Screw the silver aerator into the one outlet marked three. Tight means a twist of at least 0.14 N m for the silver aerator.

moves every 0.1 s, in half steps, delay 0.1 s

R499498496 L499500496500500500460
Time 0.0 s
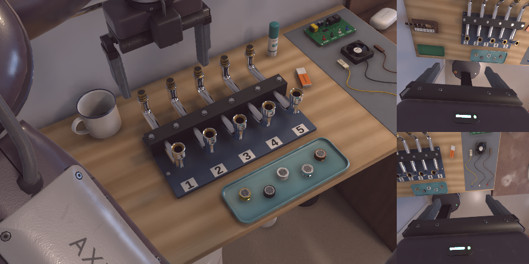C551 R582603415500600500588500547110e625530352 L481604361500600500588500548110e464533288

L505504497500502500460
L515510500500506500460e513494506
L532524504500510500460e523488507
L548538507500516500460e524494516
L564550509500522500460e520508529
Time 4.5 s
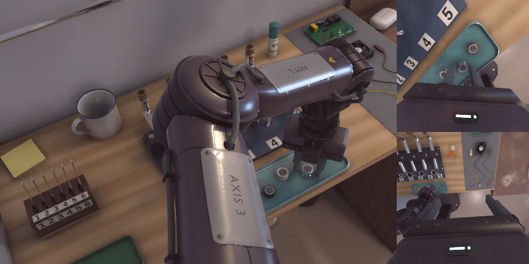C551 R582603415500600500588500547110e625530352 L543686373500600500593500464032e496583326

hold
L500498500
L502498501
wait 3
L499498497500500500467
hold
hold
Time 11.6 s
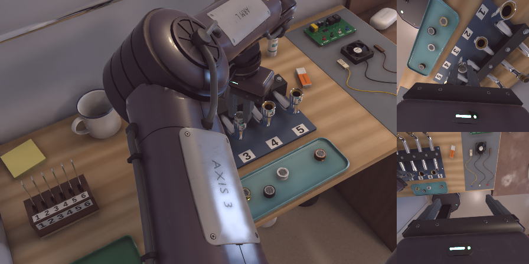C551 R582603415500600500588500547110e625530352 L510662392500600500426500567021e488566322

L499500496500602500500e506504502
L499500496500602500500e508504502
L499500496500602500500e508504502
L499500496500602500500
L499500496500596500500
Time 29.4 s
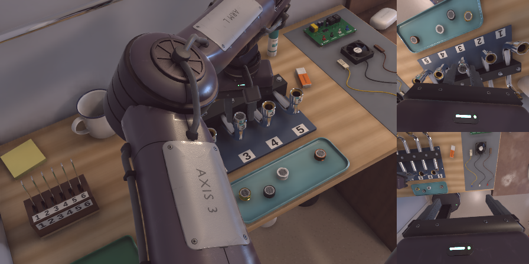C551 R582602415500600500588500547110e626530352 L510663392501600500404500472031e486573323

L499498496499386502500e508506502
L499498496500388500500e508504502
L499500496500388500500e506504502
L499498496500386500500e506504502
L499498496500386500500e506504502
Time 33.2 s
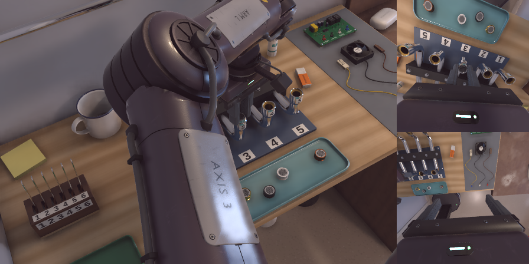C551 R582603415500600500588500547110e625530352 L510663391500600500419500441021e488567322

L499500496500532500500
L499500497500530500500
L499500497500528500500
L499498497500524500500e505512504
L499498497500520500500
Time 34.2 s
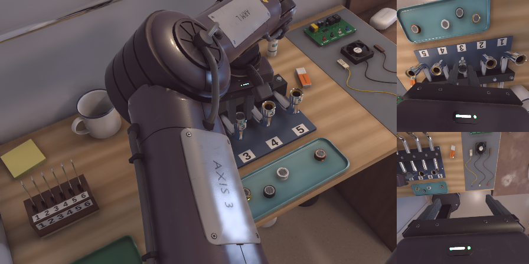C551 R582603415500600500588500547110e626530352 L510663391500600500403500474021e488567323

hold
L499498496502502501515
hold
hold
hold
hold
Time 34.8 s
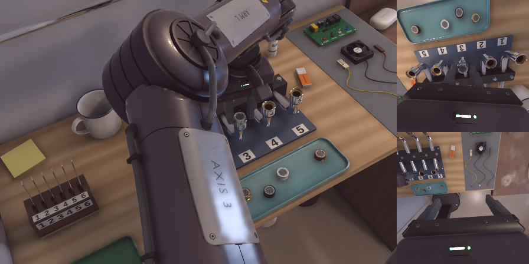C551 R582603415500600500588500547110e626530352 L510663391500600500403500475036e488567322

hold
L499492497
L499478496
L499456496
L499432496
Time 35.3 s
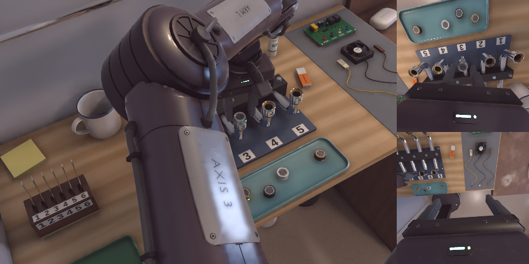C551 R582603415500600500588500547110e625530352 L510658392500600500403500475036e488564322

L499418496
L499416496
L499432496
L499454496
L499476496
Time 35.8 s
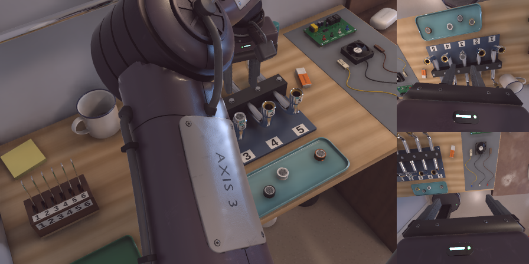C551 R582603415500600500588500547110e625530352 L510639391500600501403500475036e489554318

L499492496
hold
L499498496
hold
hold
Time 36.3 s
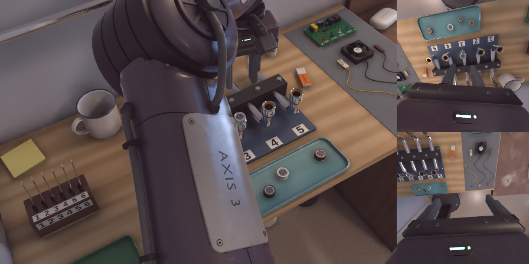C551 R582603415500600500588500547110e625530352 L510638391500600500403500475036e490554318

hold
hold
hold
hold
hold
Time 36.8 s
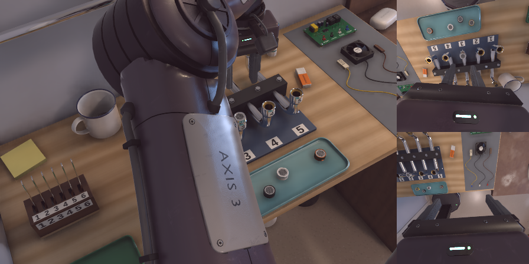C551 R582603415500600500588500547110e625530352 L510638391500600500403500475036e490554318

done
